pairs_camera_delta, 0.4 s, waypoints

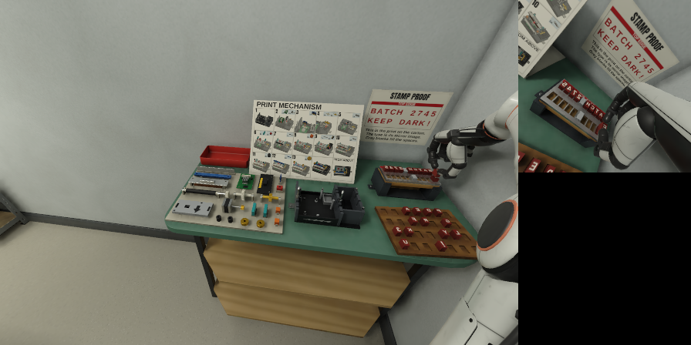R 597 -3 696, 13 80 59, 13 -60 79, 4, tips 24 48 155, 26 85 156, 9 63 90, -14 59 81, -31 59 73. Base. Camera 535, 0 -80 -60

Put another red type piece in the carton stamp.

position x=-2 y=+11 z=+22 rotation rx=+0.5 ry=+0.5 rz=-0.2 grip=-4 thumb thumb_x=+1 thumb_y=+5 thumb_z=-2 index index_x=+1 index_y=-4 index_z=-2 middle middle_x=+0 middle_y=+1 middle_z=-1 ring ring_x=-1 ring_y=+1 ring_z=-1 little little_x=+0 little_y=+1 little_z=-1 | base forward=+0 left=+0 turn_left=+0.0
